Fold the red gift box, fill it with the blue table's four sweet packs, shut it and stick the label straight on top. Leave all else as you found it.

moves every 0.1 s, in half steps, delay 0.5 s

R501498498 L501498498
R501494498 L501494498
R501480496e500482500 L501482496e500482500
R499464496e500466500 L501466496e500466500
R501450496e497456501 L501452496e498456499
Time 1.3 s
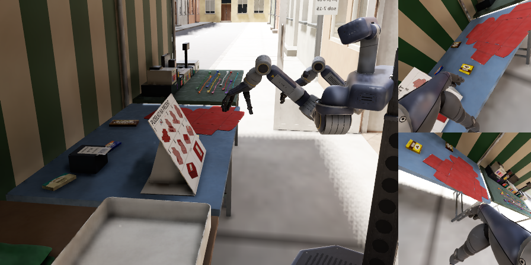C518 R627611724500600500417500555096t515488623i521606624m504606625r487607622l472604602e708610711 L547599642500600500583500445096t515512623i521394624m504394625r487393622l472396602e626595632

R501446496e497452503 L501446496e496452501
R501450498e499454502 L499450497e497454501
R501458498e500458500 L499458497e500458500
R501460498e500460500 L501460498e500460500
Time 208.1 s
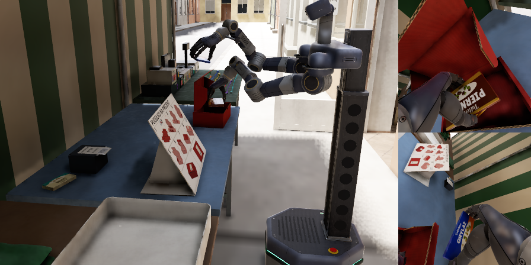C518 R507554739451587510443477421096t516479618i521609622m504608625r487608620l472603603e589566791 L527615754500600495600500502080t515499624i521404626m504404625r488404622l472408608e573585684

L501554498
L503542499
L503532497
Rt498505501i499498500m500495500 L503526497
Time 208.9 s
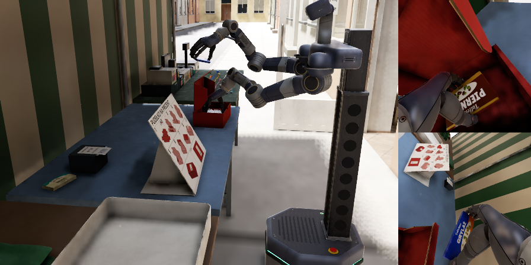C518 R507554739451587510443477421096t516479618i521609622m504608625r487608620l472603603e589566791 L524633755500600495600500500080t516499625i521404626m504404625r488404622l472408608e575593682

hold
hold
hold
Ri501497501m501494501
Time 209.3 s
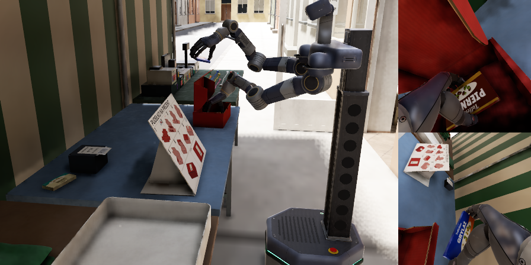C518 R507554739451587510443477421096t516479618i520610621m504609624r487608620l472603603e589566791 L525637755500600495600500500080t516499625i521404626m504404625r488404622l472408608e575595682

Lt499494501i500503501m500502500r500501500
Lt500501500i500501500m500501500r500501500
Lt500501500i500499500m500499500r500498500l500499499
Lt500502500i500497500m500497500r500497500l500497499
Lt500503500i500495500m500495500r500495500l500496498
Lt500509499i500493499m500492500r500493500l500491496
Lt500509499i500496499m500494500
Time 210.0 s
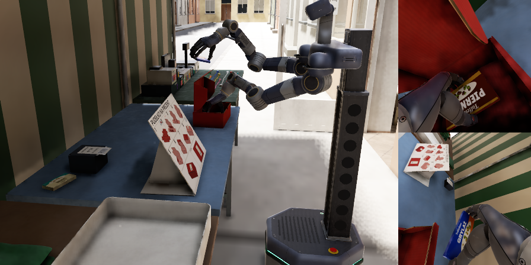C518 R507554739451587510443477421096t516479618i521609621m504609624r487608620l472603603e589566791 L524637755500600495600500500081t516499625i521404625m504403625r488403622l472408608e575595682

Lt499506499i500498500m500498500
Ll499496498
hold
hold
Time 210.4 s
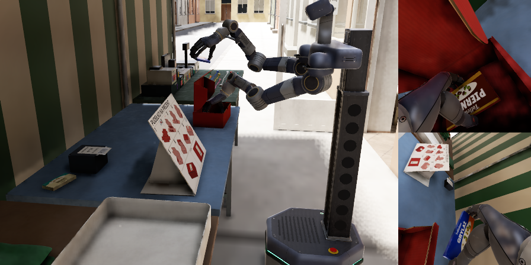C518 R507554739451587510443477421096t516479618i521609621m504609624r487608620l472603603e589566791 L524637755500600495600500500089t516503624i521399625m504399625r488399622l473405607e575595682

hold
hold
hold
L503494499
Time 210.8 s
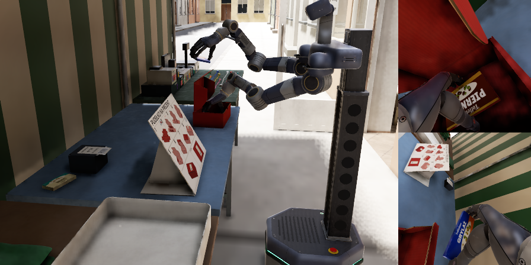C518 R507554739451587510443477421096t516479618i521609621m504609624r487608620l472603603e589566791 L524637755500600495600500500096t515511623i521396625m504395626r488395622l472396602e575595682

L503484499
L503470497
L501460496
L501444498e490470503
L503424497
L513418494
L531428490
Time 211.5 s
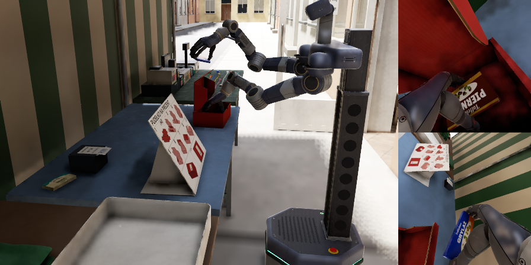C518 R507554739451587510443477421096t516479618i521609621m504609624r487608620l472603603e589566791 L525635755500600495600500500096t515511623i521396625m504395626r488395622l472396602e575594682

L534452489
L520478492
hold
hold
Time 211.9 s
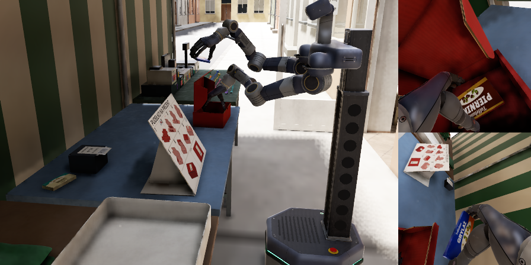C518 R507554739451587510443477421096t516479618i521609621m504609624r487608620l472603603e589566791 L525621755500600495600500500096t515511623i521396625m504395626r488395622l472396602e573587683

R524508498499500497500 L507496473
R551520499498502493500 L516490442501502503500
R571528497499502491500 L522486419502504505500e471538431
R584532498498502489500 L527486406501504504500e474538423
